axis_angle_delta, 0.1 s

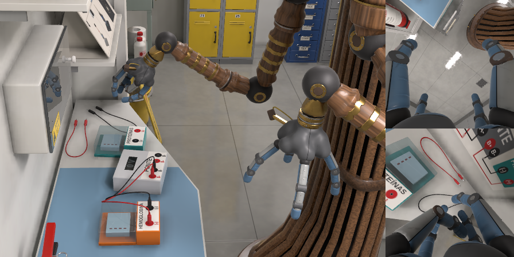R 682 -422 141, 60 -13 -79, -15 -99 5, 0, tips 0 34 121, 20 0 179, 0 45 179, -20 0 179. L 372 454 318, 9 -5 -99, -31 -95 2, 195, tips 0 110 179, 110 0 179, 0 -110 179, -110 0 179. Base. Camera 910 1438 1127, -23 -82 -52, -97 25 3

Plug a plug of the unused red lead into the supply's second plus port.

right position: 0.0 0.1 0.0; thumb: 0.0 0.0 0.0; index: 0.0 0.0 0.0; middle: 0.0 0.0 0.0; ring: 0.0 0.0 0.0
left position: 0.0 0.1 -0.1; rotation: -0.98 0.18 0.12 0.1
base: 0.0 0.0 0.0
